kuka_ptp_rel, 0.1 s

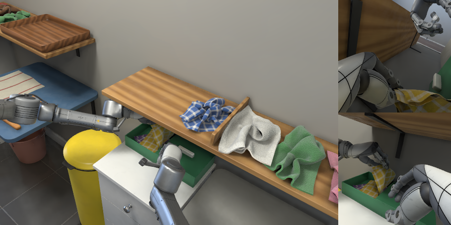R joints 53 58 -79 101 5 -17 101, 689 -121 893, 15 50 -85, 91 26 31, 24, tips 15 30 134, 26 71 135, 7 71 135, -11 44 71. L joints 53 26 -65 53 16 29 20, 837 11 906, 65 -54 -54, -4 68 -73, 0, tips 17 -41 135, 25 -55 136, 9 -53 137, -11 -46 60. Torso joints 724. Base. Camera 162 -572 1637, 62 51 -60, 67 -74 7

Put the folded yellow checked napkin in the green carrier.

R: GRIP(24.3)
L: PTP_REL {A1 0.78, A2 0.18, A3 -1.64, A4 -0.39, A5 -0.58, A6 -0.47, A7 0.75}
